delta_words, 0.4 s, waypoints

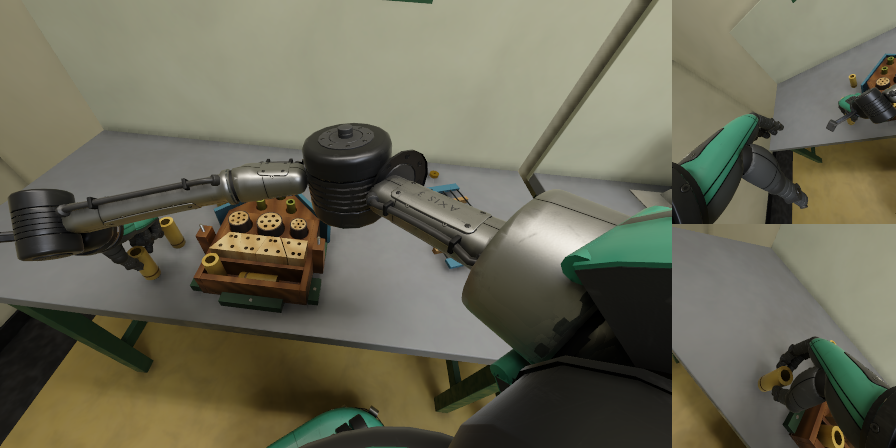R -343 424 288, -2 100 -1, -24 1 97, 22, tips 15 30 124, 24 68 125, 6 66 125, -10 43 56, -22 42 51. L -464 107 89, 0 100 0, 31 0 -95, 96, tips 15 12 123, 21 -106 124, 4 -106 125, -13 -107 122, -28 -104 102. Base. Head -28 43. Camera 504, 3 74 67, 100 -5 0

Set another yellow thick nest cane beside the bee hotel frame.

R down 5 tipaway 0 close 15t502512497i499492498m500498499r500500500l501499500 L right 0 B500500500
